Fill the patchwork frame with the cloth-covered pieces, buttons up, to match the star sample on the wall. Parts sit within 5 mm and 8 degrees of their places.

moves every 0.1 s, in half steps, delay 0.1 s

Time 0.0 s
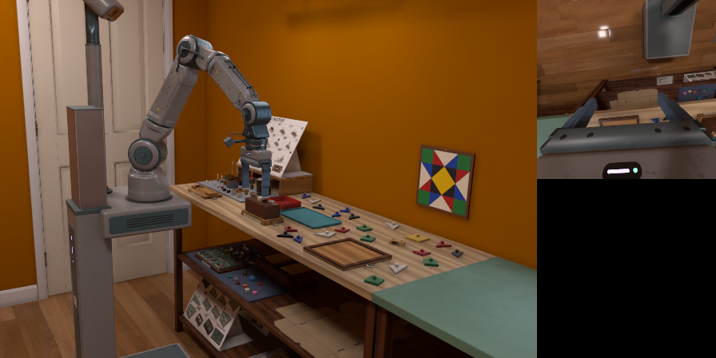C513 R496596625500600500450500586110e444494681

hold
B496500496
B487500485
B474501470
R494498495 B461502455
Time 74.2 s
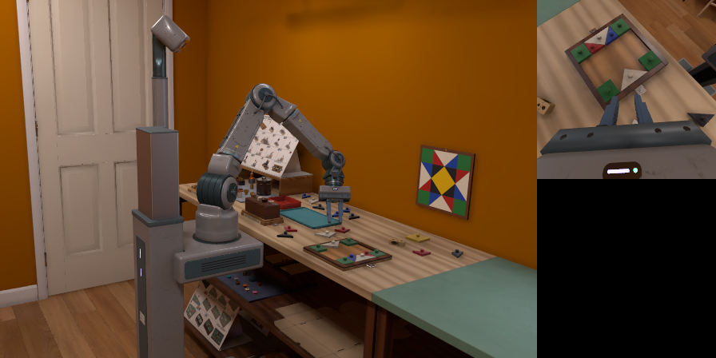C513 R568636691500585447400500499027e498534718

R519492611506494500500
R518494614508494500500
R518496614508494500500
R517498612506494500500
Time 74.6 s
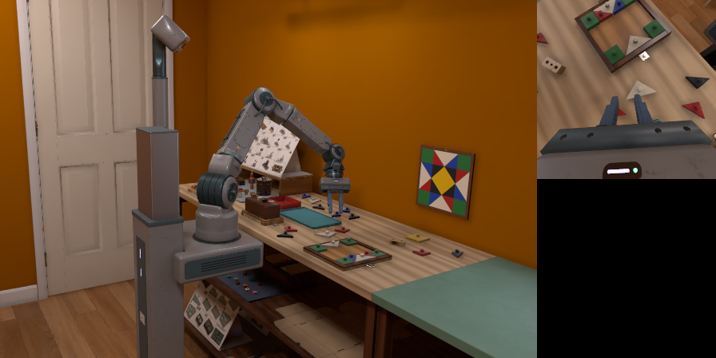C513 R572635716503587451400500495027e498538724

R517502612507494502500e511540536
R518504614507494502500
R518506614508494500500
R517510612508494500500
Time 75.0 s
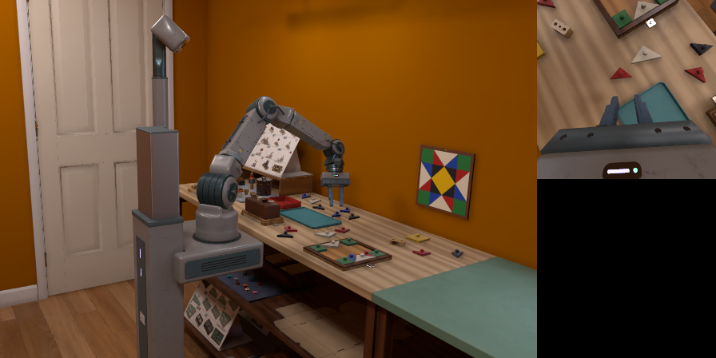C513 R576635740504589455400500490027e501547731

R519512611508494500500
R519518609506494500500
R517522604506496500500
R513528584504496501500
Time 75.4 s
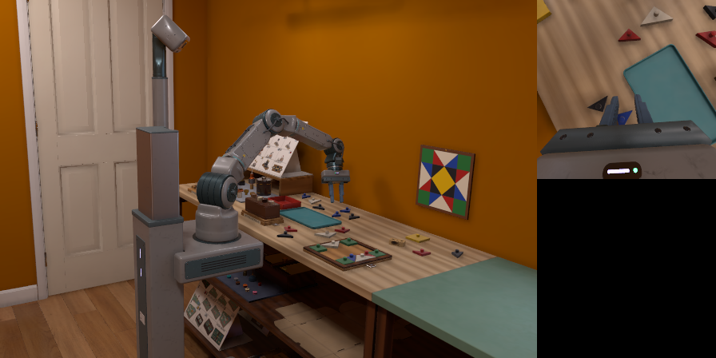C513 R580639763505591460401500487027e508561738

R510530562504498501500
R506528534
R504522513
R501512502
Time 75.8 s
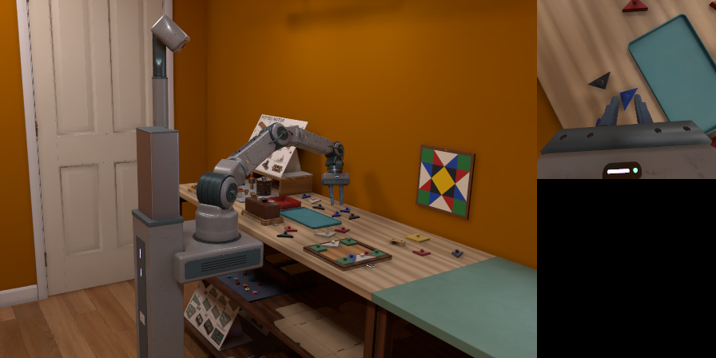C513 R582644772505592461401500486027e512571740

R500504500
hold
hold
R501510496500498500500
R501522491
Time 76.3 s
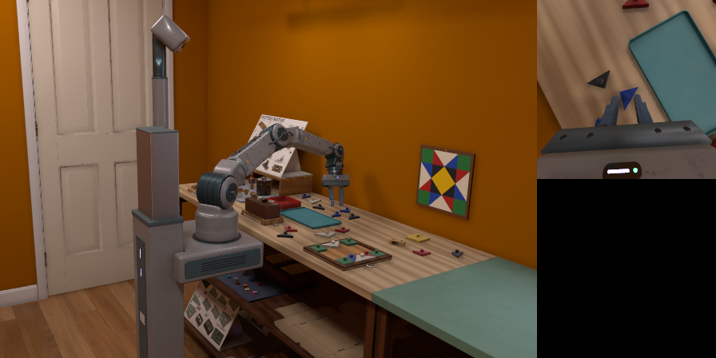C513 R582645772506592462401500486027e512571740

R503528489
R503526489
R501518489
R500510494
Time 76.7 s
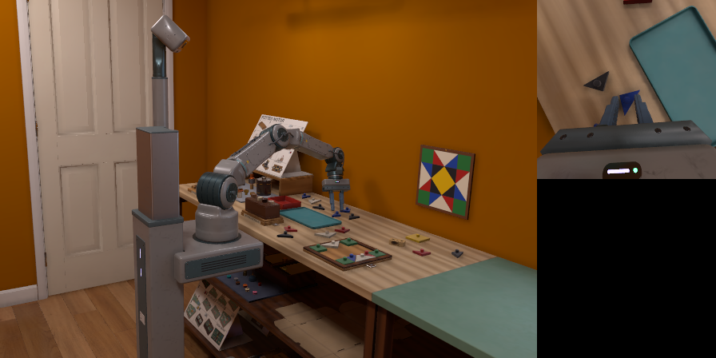C513 R582651770506592461401500485027e512571740

R501504498
R500502500
R500502500
R500500500500500500472
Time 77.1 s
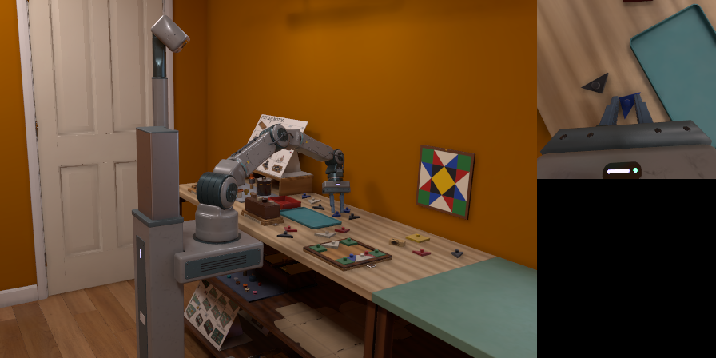C513 R582652769506592462401500485027e512571740

hold
hold
R499500498
hold
hold
